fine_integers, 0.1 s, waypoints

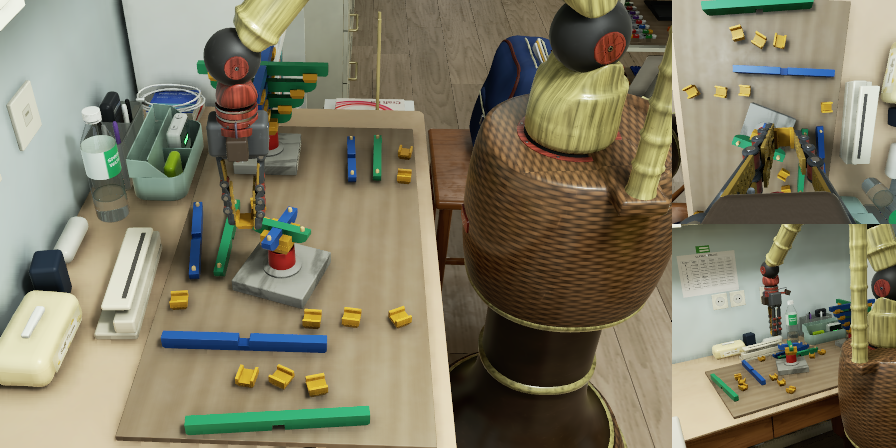R 608 140 199, 1 1 -100, 100 1 1, 29. Camera 493 1158 955, -3 -79 -61, -100 4 0
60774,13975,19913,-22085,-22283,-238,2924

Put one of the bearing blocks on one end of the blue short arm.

57299,9820,21083,-24235,-19999,-114,33
